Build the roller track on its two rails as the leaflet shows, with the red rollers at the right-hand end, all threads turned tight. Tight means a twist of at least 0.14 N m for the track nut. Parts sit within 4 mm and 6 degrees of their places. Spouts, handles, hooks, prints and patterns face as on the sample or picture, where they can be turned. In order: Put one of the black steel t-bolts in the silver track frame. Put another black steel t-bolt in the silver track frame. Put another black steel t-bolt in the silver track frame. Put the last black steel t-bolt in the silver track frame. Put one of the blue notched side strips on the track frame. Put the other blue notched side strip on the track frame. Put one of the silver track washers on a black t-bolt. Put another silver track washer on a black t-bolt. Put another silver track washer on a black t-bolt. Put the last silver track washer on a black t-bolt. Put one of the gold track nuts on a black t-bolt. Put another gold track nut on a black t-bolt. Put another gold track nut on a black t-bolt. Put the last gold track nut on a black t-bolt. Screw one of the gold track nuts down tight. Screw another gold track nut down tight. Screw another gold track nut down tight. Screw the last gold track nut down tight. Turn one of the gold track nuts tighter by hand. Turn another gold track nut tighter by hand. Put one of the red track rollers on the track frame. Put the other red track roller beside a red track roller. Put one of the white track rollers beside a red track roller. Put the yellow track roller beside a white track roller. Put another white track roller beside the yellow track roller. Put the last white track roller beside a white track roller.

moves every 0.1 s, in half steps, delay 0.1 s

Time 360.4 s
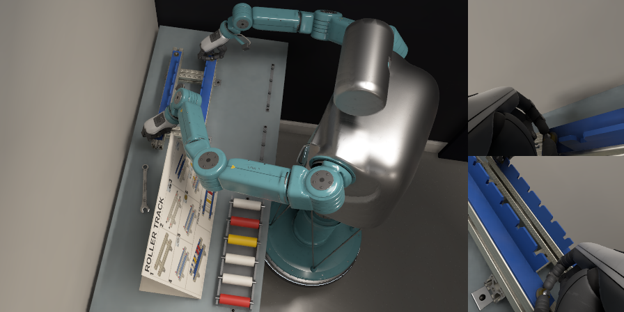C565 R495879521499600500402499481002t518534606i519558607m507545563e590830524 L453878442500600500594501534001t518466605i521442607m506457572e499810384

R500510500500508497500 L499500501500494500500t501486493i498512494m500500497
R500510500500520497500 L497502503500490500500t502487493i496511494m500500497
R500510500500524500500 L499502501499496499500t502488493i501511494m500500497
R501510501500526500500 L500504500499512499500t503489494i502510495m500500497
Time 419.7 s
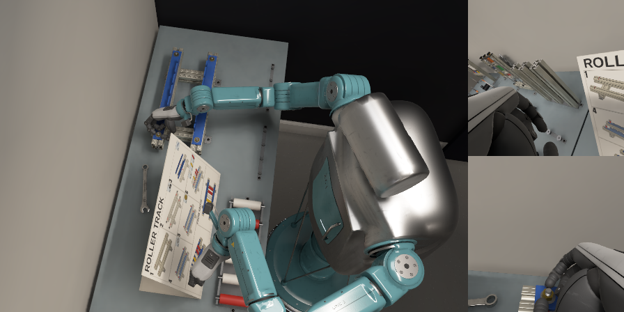C565 R452879441480584450408500539009t518530606i518564607m507543574e557845467 L496831320500600500559500581008t518470606i518436608m506456574e541779274

R497496503499426501500
R496496502497456503500t500502499i500498499m500500498
R497498500499484501500t500504498i501496498m500500497
Rt500499500i500500501m500500501
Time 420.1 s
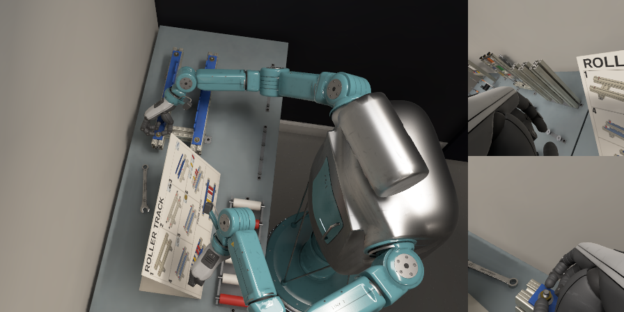C565 R453878442505584445400500490008t518531606i518564607m507543574e546835470 L496831320500600500559500581008t518470606i518436608m506456574e541779274

Rt500498501
R500500500t500501501i500498501
Rt500504501i501495500
hold
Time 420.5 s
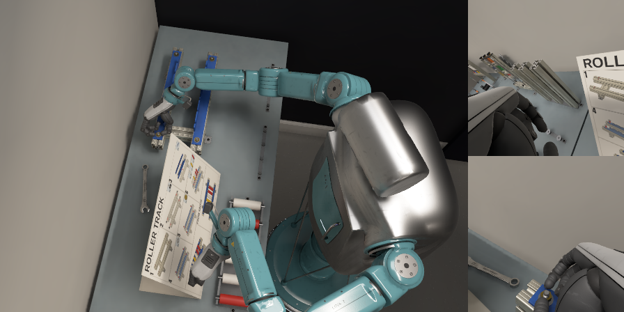C565 R453878441506584446401500489006t518532606i518562608m507543575e545835470 L496831320500600500559500581008t518470606i518436608m506456574e541779274

Rt500500499i500499500
R500502500t500503498i500498498m500500498
R500508500t500505497i500496497m500500497
R500510500t500504498i500497498m500500497
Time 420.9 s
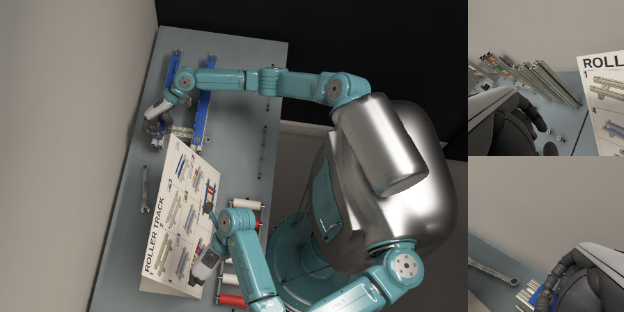C565 R453878442506584446401500489002t518534606i518559607m507543574e545835470 L496831320500600500559500581008t518470606i518436608m506456574e541779274

Rt500505498i501496498m500500497
R500508500t500506498i501495498m500500497
Ri501494498m500500497
Rt500507498m500500497
Rt501510495i502491495m500500497
